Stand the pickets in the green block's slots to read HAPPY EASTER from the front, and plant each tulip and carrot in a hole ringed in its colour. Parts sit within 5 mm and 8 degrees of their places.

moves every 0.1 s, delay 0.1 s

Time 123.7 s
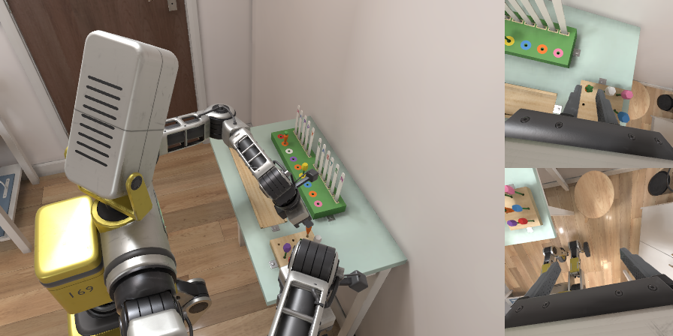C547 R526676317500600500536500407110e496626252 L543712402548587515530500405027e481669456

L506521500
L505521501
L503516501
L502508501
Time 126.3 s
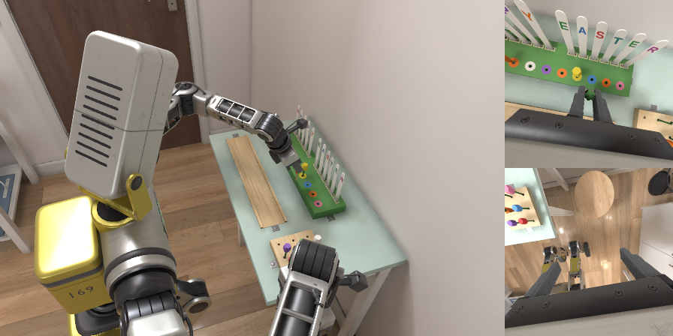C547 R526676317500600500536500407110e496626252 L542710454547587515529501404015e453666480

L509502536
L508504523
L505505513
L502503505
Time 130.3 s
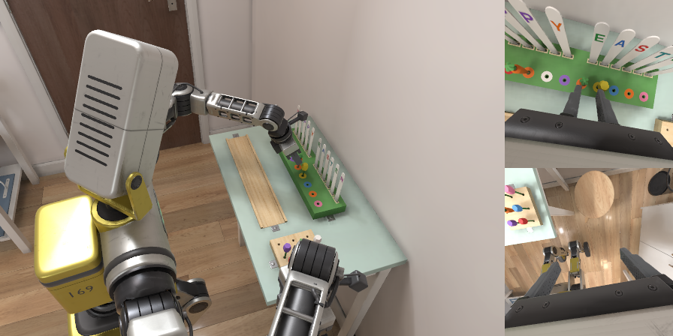C547 R526677318500600500536500407110e496626252 L541715464544589513529500404027e449667482

L487491443500500499500
L489495442
L490497442500500499500
L490498441500500499500e531500482
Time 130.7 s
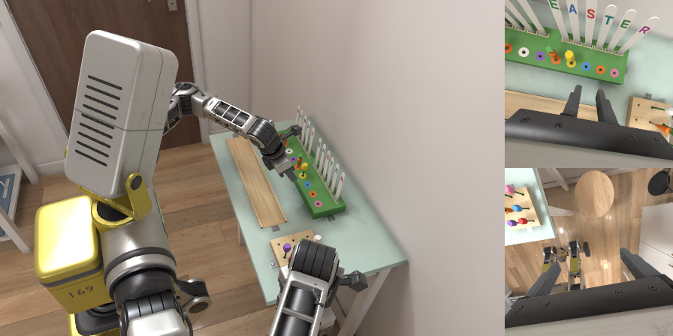C547 R526676317500600500536500407110e496626252 L534710437545588514529500404027e458667477

L491499441500500499500
L491500441
L491501442500500499500
L492501443
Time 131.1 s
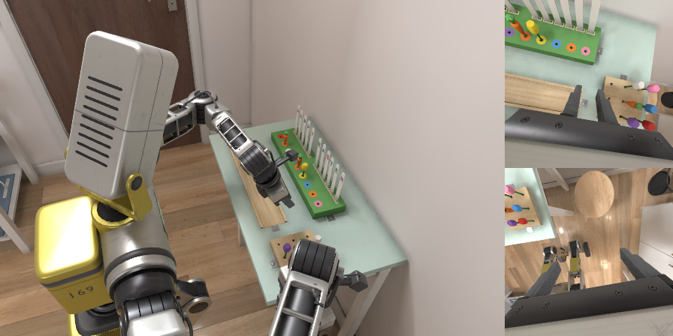C547 R526676317500600500536500407110e496626252 L531709414547587514529500404027e470667469

L493502447
L494502455e525501465
L495502465500500500500e518500472
L497501477e512500479
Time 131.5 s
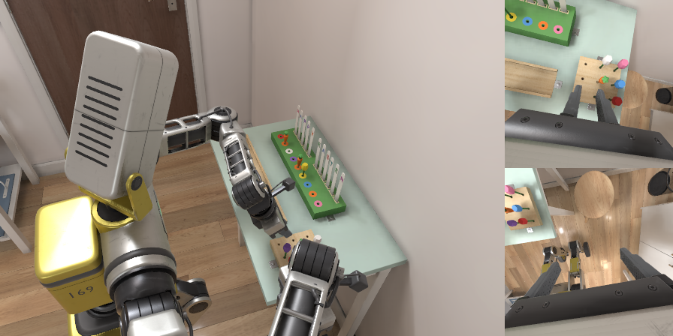C547 R526676317500600500536500407110e496626252 L527710391547587514529500404027e484669453

L498502486
L499501494
hold
hold
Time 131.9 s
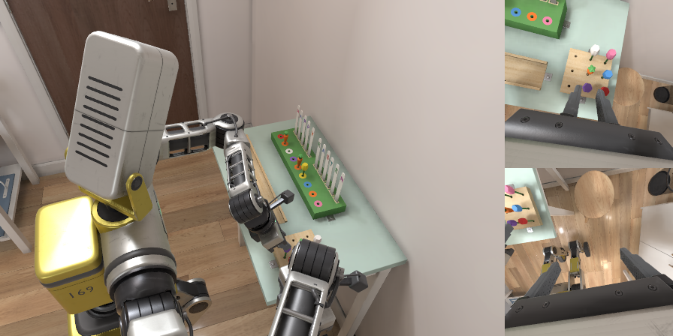C547 R526677317500600500536500407110e496626252 L526711383547587515529500404027e487669446

L503507502
L506515503
L506521502
L505522502
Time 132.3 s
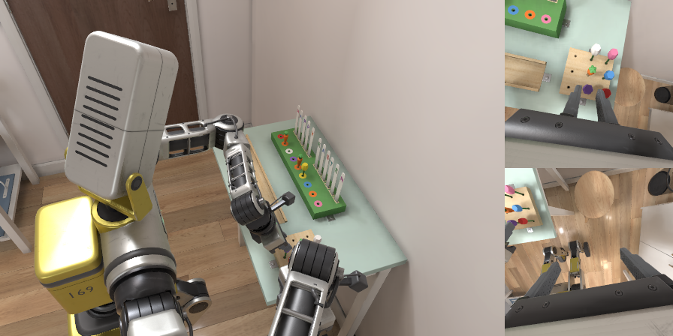C547 R526677317500600500536500407110e496626252 L528715384547587514529500404027e487672447

L504516501
L502508501
L500503500
L500501500
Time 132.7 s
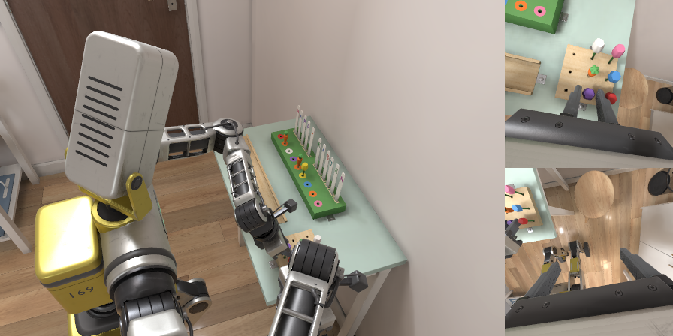C547 R526677317500600500536500407110e496626252 L529721385547587514529500404027e486674447

hold
hold
L500500500500500499473
hold
L500500500500500500500
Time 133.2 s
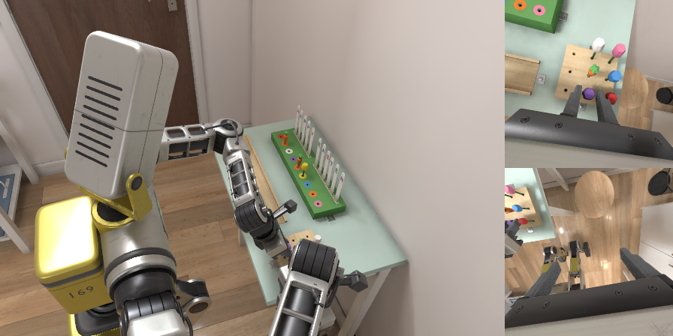C547 R526677317500600500536500407110e496626252 L529721385548587514529500404020e486675447

hold
L500498500
L500490500
L500482503
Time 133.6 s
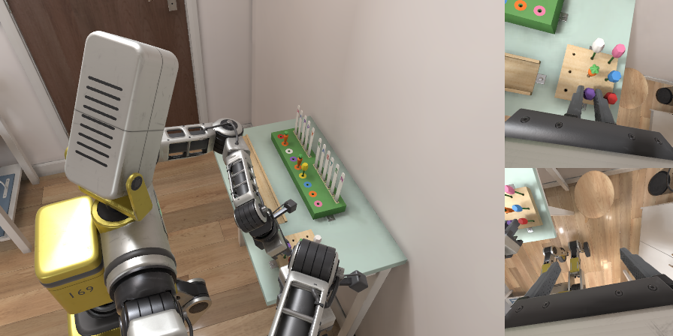C547 R526677317500600500536500407110e496626252 L529720385548587514529500404020e486674447

L502477517e495485514
L505476534e486482529
L506483548499500500500
L505491556
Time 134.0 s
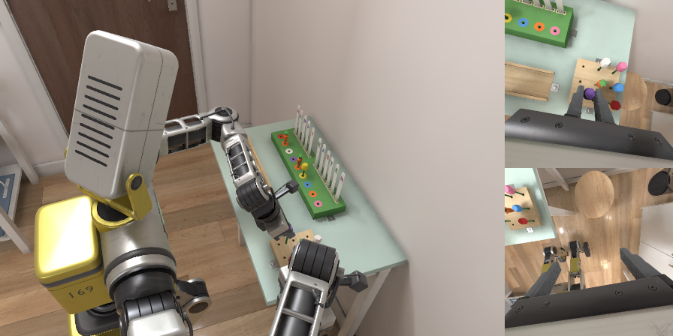C547 R526677317500600500536500407110e496626252 L531710398548587514529499404020e480668458

L504496559
L504498559
L504500560499500500500e459496532
L503500560e459494528
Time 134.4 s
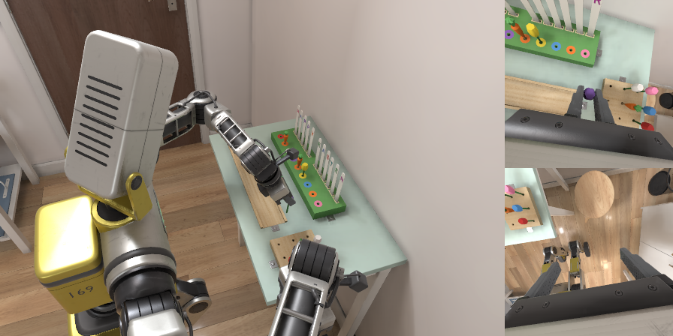C547 R526677317500600500536500407110e496626252 L533709421548587513529499404020e467667471

L504500560
L505500559500499500500
L506500560
L508500559499500499500
